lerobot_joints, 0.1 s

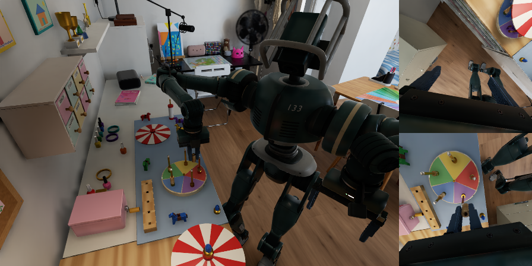R joints 104 51 -96 124 -80 89 12, 364 -177 180, 0 0 -100, -87 50 0, 16. L joints -16 120 31 122 -59 85 -138, 344 303 268, 0 0 -100, 0 -100 0, 110. Torso joints 417. Base. Camera 795 296 744, -57 -58 -58, -71 70 -1
{"right_j1.pos": 103.7, "right_j2.pos": 51.1, "right_j3.pos": -96.0, "right_j4.pos": 124.2, "right_j5.pos": -80.5, "right_j6.pos": 89.0, "right_j7.pos": 12.4, "right_grip.pos": 14, "left_j1.pos": -16.0, "left_j2.pos": 119.8, "left_j3.pos": 30.5, "left_j4.pos": 121.8, "left_j5.pos": -59.5, "left_j6.pos": 84.6, "left_j7.pos": -137.6, "left_grip.pos": 100, "t1.pos": 416.9, "forward.pos": 0.0, "left.pos": 0.0, "turn_left.pos": 0.0}

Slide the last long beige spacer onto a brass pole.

{"right_j1.pos": 104.9, "right_j2.pos": 61.5, "right_j3.pos": -95.1, "right_j4.pos": 129.1, "right_j5.pos": -79.5, "right_j6.pos": 92.0, "right_j7.pos": 7.3, "right_grip.pos": 0, "left_j1.pos": -16.0, "left_j2.pos": 119.9, "left_j3.pos": 30.5, "left_j4.pos": 121.8, "left_j5.pos": -59.5, "left_j6.pos": 84.6, "left_j7.pos": -137.5, "left_grip.pos": 100, "t1.pos": 416.8, "forward.pos": 0.0, "left.pos": 0.1, "turn_left.pos": 0.0}
